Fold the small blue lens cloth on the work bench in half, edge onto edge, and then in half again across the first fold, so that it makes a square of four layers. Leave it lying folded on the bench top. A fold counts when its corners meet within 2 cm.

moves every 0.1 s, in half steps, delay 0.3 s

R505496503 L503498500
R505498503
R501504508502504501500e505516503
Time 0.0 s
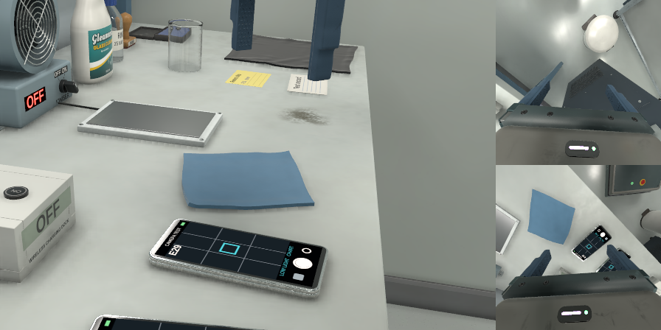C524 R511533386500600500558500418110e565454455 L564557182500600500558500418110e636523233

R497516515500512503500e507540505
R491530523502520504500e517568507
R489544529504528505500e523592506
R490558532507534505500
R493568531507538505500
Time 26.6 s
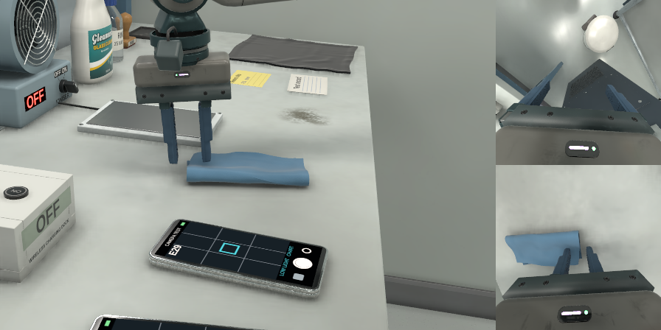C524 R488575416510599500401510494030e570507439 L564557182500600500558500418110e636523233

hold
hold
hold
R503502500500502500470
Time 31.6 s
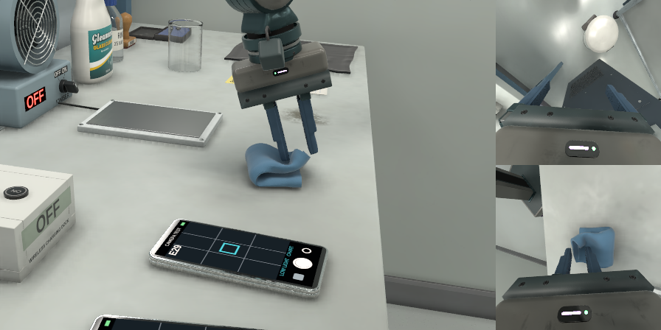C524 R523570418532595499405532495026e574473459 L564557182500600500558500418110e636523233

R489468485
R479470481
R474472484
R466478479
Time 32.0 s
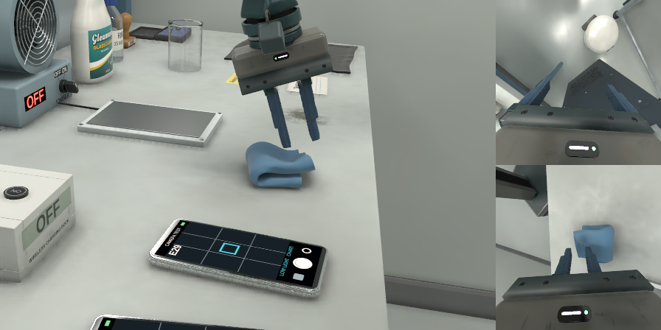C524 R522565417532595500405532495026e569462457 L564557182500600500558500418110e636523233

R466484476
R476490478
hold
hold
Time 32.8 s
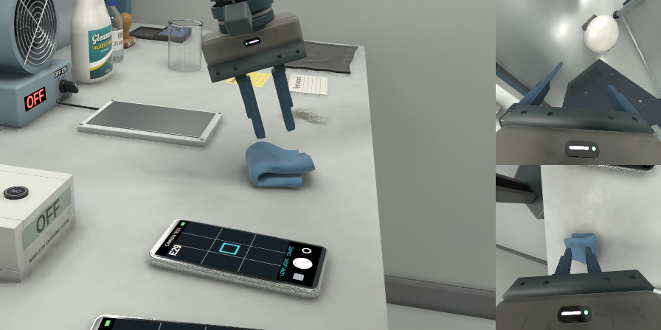C524 R515561412532595499405532495026e574484455 L564557182500600500558500418110e636523233

hold
hold
R508500499508494510500
R513506499513488519500
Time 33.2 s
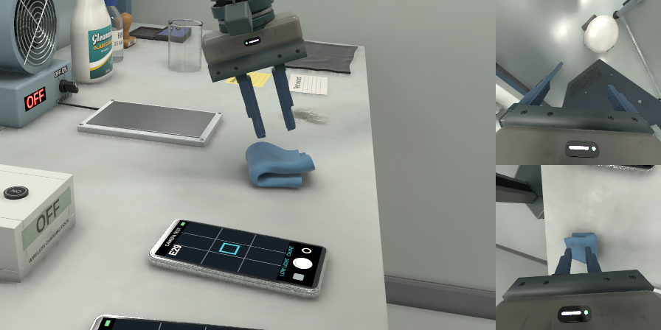C524 R514561413532595499405532495026e574484455 L564557182500600500558500418110e636523233

R517508497518484527500
R515508496519482528500
R515506496519482528500
R513508495518482527500
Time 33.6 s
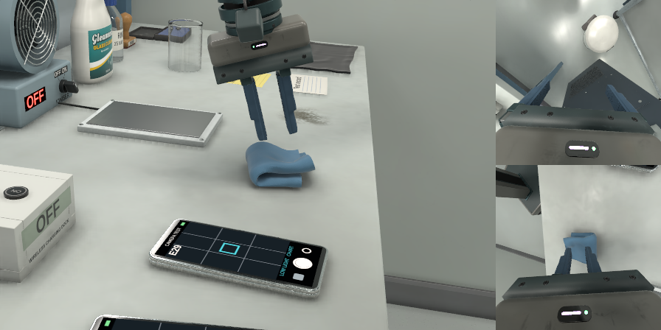C524 R515562413526596505404526493026e574482456 L564557182500600500558500418110e636523233

R512514496516484526500
R512522496514486522500
R512528496512488521500
R511530498512490518500
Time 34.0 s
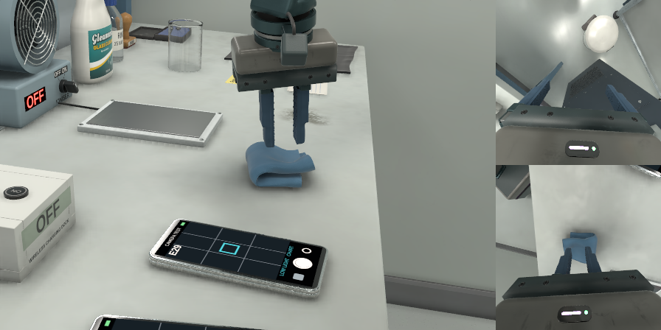C524 R517564411506598520402510483026e574474459 L564557182500600500558500418110e636523233

R508536499508492513500
R506540499
R503536500
R503524500
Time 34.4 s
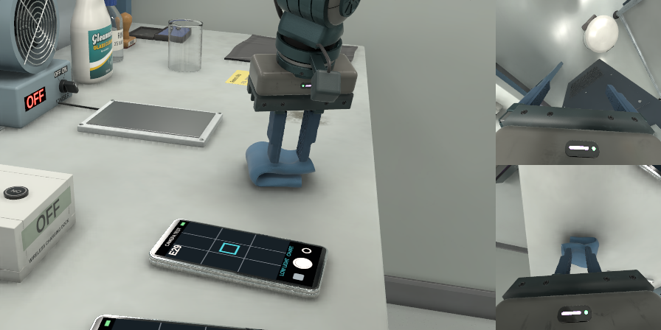C524 R519570411494596527403501477026e580485459 L564557182500600500558500418110e636523233

R503512500
hold
R503504502
hold
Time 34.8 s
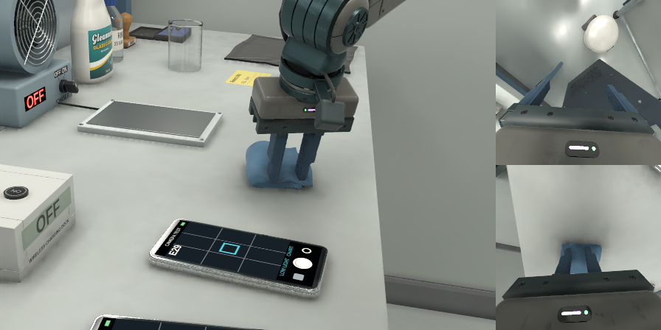C524 R519575411493596527403500476026e584494457 L564557182500600500558500418110e636523233

hold
R503492502498500496500
R500478503499500494500
R495458507497500490500
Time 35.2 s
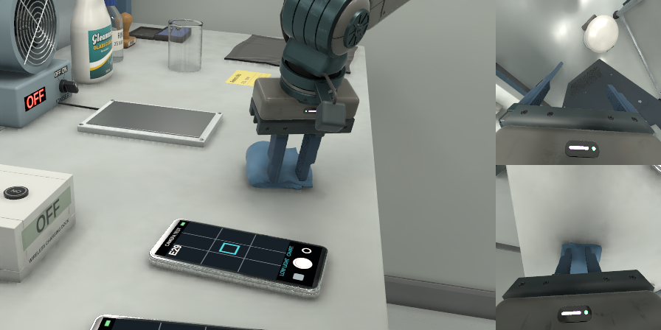C524 R519575411493596527403500476026e584494457 L564557182500600500558500418110e636523233

R490440510496502488500
R476426520496500485500
R462422530494500484500
R443428540494500484500
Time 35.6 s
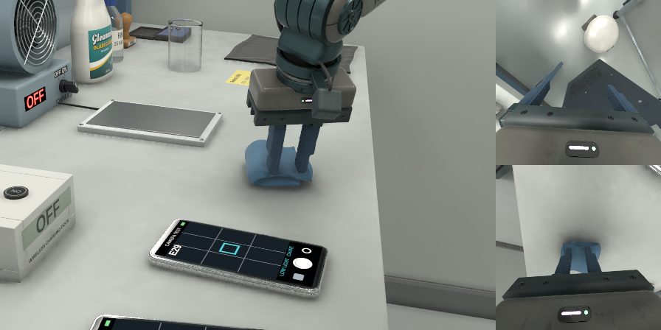C524 R518570412498597526403504476026e579485458 L564557182500600500558500418110e636523233

R430436551494500484500
R430452551494500484500
R438466547496500488500
R462482530
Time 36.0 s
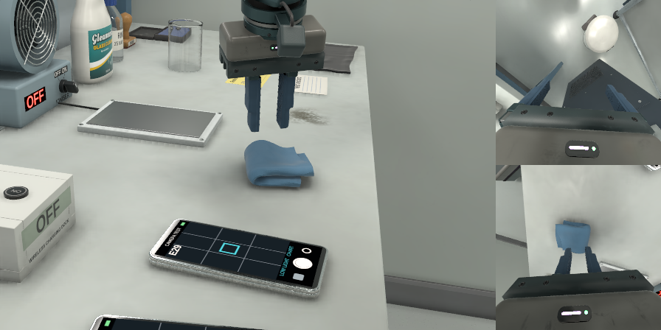C524 R510559417506597523404512476026e572471458 L564557182500600500558500418110e636523233

R485492514500500497500
hold
hold
hold
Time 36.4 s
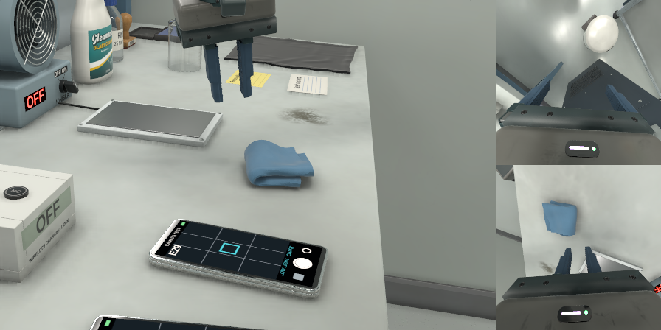C524 R500554424513597521405518476026e571481455 L564557182500600500558500418110e636523233

hold
L502498501
Re503516492 Le499488502
Re505520489 Le502480501
Re508520486 Le503474502
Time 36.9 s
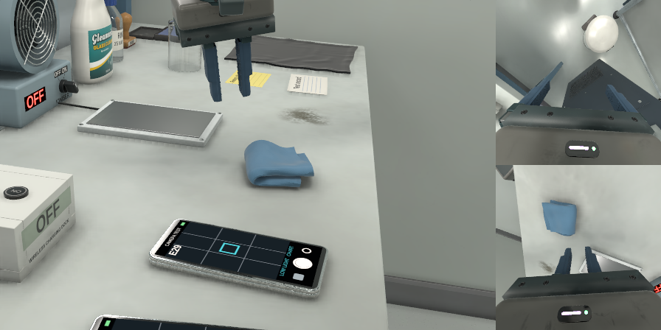C524 R500554424513597521405518476026e571481455 L564557182500600500558500418110e636523233

Re506516492 Le502484501
R504498501e509522484 L503498500e503470502
R504498501e512522479 Le505458503
Re512520476 Le505456503
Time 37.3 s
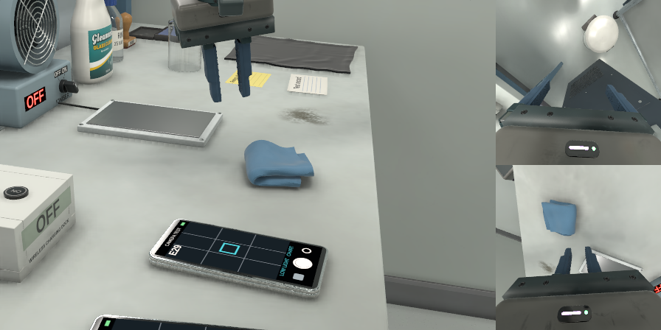C524 R500554424513597521405518476026e571481455 L564557182500600500558500418110e636522233

Re512514476 Le505456503
Re510512475 Le503454502
R503496500e508508474 Le503452502
Re509504472 Le502450501
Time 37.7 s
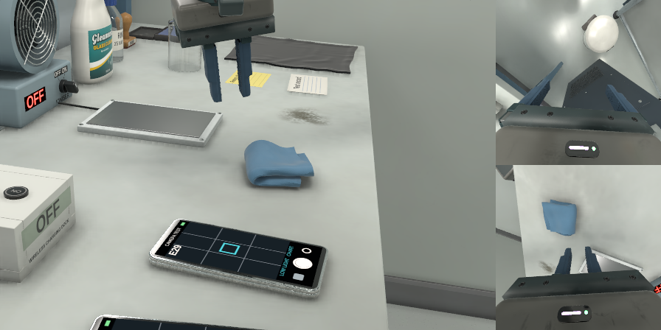C524 R500554424513597521405518476026e573483452 L564557182500600500558500418110e637515233

Re507502476 Le502456501
L503496500
R504496501e502502487 Le498480499
hold
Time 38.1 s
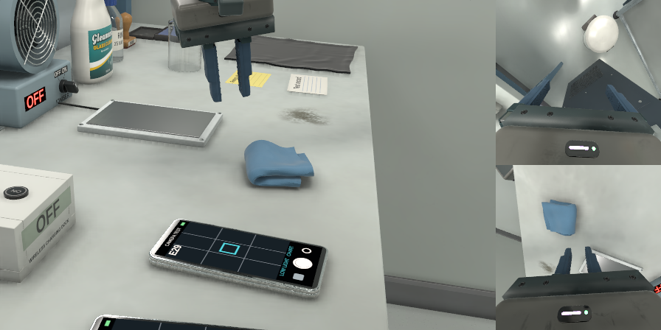C524 R500554424513597521405518476026e575483448 L564557182500600500558500418110e638507234

hold
hold
hold
R532504493495508507504
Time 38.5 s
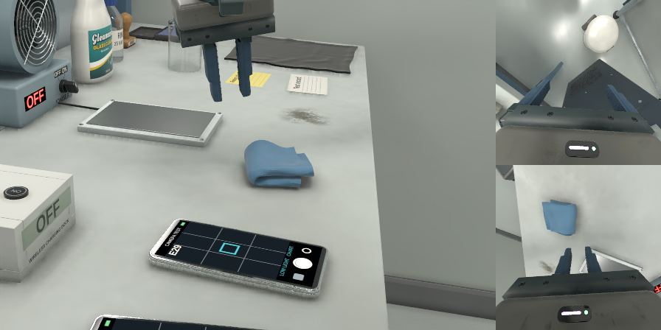C524 R500554424513597521405518476026e575482447 L564557182500600500558500418110e638505234

R562514485491516513500
R595530479486522520500
R610544475483524520500
R607554472483524517500
R592560474484520516500
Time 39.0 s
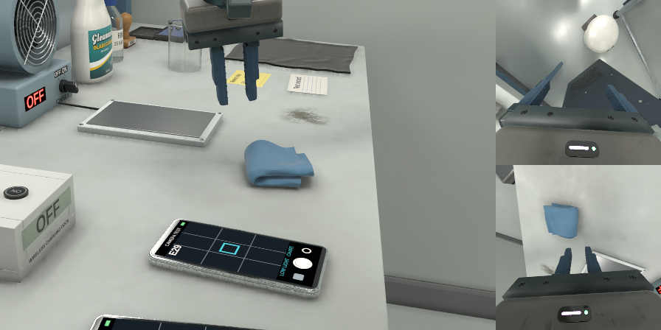C524 R506556423509598518403513481030e579473455 L564557182500600500558500418110e638505234

R561558482486512517500
R537554489483506520500
R519542497486502520500
R510532500489500516500
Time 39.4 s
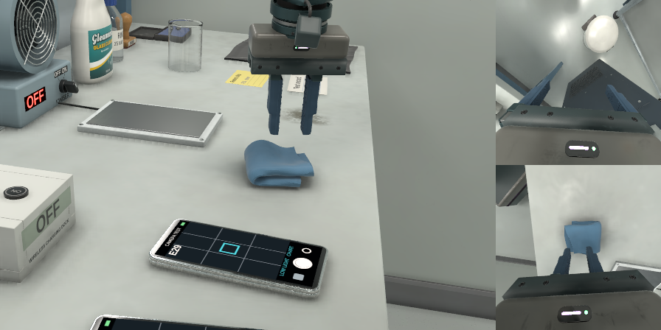C524 R521564419501600509400502492030e582463461 L564557182500600500558500418110e638505234

R507520500493498510500 L504496501
R503514500
R501506498499500502500
hold
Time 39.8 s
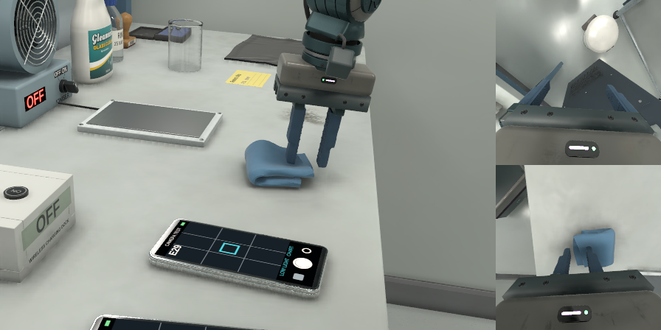C524 R525574417489599501401489495030e588465463 L564557182500600500558500418110e638505234

hold
hold
R503502502499500509500
R503504502499500516500
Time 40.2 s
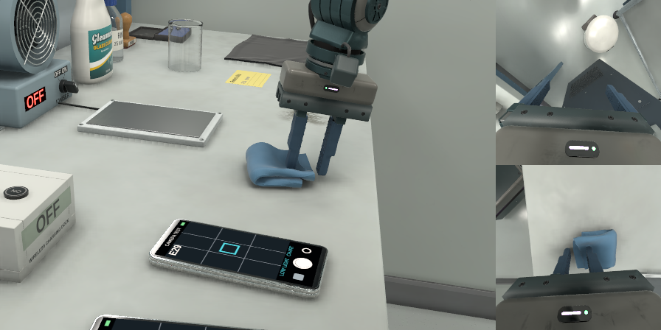C524 R525575417488599499401488494030e589466463 L564557182500600500558500418110e638505234

R503504502
R503502502500500507500
hold
hold
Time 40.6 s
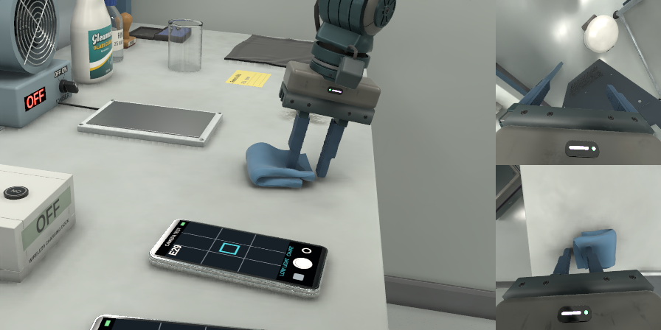C524 R525576417482598499402482495030e590465464 L564557182500600500558500418110e638505234

hold
R503500502500500500470
hold
hold
hold
